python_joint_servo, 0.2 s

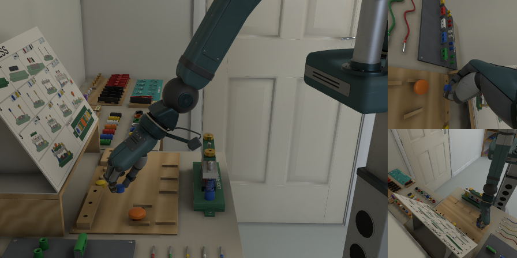R joints -92 63 87 -13 -35, 46 662 84, 34 19 -92, -49 87 0, 7, tips 15 31 124, 15 61 125, 7 44 69. Torso joints 771. Base. Camera -808 759 558, 89 -27 -37, -28 -96 3
arm.servo_j([-1.603, 1.100, 1.515, -0.219, -0.618])
arm.gripper.move(0.007)
arm.move_thumb(0.015, 0.031, 0.124)
arm.move_index(0.015, 0.061, 0.125)
arm.move_middle(0.007, 0.044, 0.069)
torso.move(0.771)
base.move(0.000, 0.000, 0.000)

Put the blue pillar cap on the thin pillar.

arm.servo_j([-1.602, 0.954, 1.688, -0.242, -0.618])
arm.gripper.move(0.000)
arm.move_thumb(0.016, 0.043, 0.121)
arm.move_index(0.017, 0.050, 0.121)
arm.move_middle(0.007, 0.044, 0.066)
